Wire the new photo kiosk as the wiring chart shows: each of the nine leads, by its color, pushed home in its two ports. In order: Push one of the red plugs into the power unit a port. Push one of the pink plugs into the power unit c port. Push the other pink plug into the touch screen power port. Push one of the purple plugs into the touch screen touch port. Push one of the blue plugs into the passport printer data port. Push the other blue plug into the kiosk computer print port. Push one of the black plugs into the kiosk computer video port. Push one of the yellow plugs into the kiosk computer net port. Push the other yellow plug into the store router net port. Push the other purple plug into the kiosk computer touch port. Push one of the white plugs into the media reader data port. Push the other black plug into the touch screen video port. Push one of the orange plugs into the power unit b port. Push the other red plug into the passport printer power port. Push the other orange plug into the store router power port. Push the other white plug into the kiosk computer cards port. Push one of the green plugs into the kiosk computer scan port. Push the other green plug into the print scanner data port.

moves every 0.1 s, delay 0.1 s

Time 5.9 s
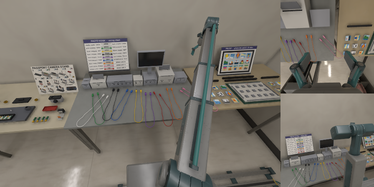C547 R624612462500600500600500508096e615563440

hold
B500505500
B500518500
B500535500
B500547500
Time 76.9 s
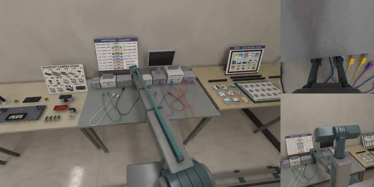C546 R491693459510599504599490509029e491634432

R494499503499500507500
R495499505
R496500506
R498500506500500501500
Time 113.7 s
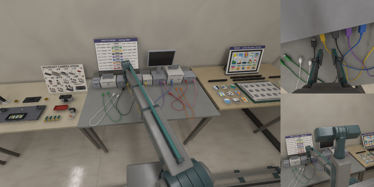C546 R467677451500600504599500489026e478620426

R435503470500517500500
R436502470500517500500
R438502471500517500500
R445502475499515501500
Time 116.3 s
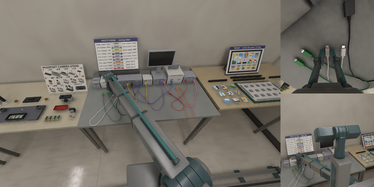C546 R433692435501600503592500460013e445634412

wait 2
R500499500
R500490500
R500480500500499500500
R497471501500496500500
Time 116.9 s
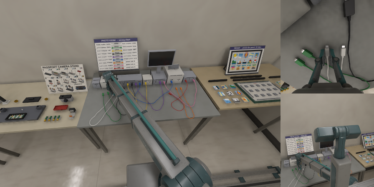C546 R433692435501600504592500460012e445633412

R492469503500493500500
R476475508499489500500
R460484514499486500500
R445494519500484500500
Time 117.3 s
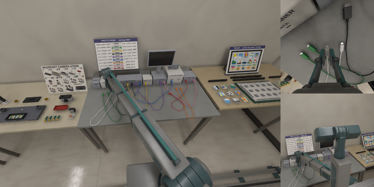C546 R431683436501600504594500465012e443626413

R436500523500482500500
R432503524500481500500
R431504524500480500500
R431505524500481500500
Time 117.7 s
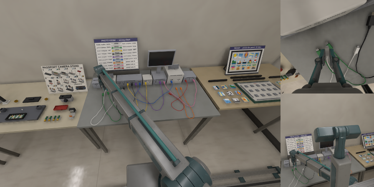C546 R413682442501600503599500483012e427624420

R434505523500482500500
R445504519500485500500
R458503514500488501500
R474502509
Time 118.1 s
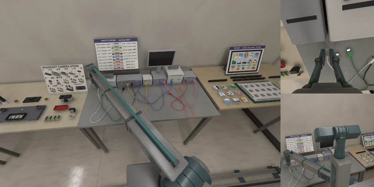C546 R393683449501600503600499502012e408626428

hold
hold
R498500501
hold
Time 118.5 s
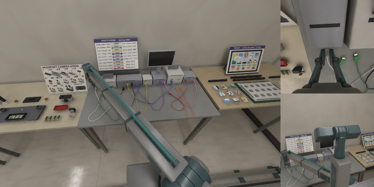C546 R387684452499600503600500508012e402626430

hold
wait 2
R500500502
R500500505
R500500507
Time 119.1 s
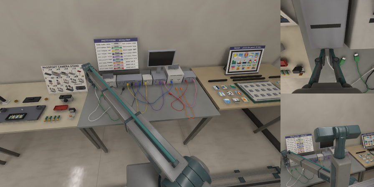C546 R386684452499600503600500508012e402626430

R499500508
R499500508
R499500508
R499500509
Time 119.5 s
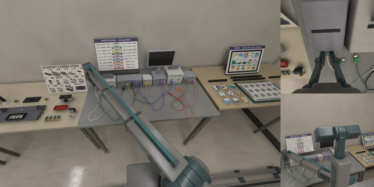C546 R386684454499600503600500508012e402626432

R499500510
R499500511
R499500513502500500500
R498500513
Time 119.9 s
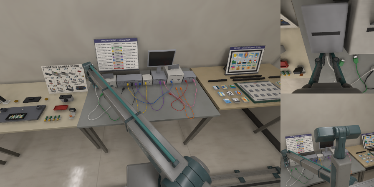C546 R386684456500600502600500508012e401626435

R498500514
R500500500501500500500
hold
hold
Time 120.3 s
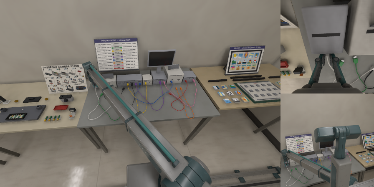C546 R386684456500600501600500508012e401626436

R500500501
hold
hold
R501500499501500500500
R501500498
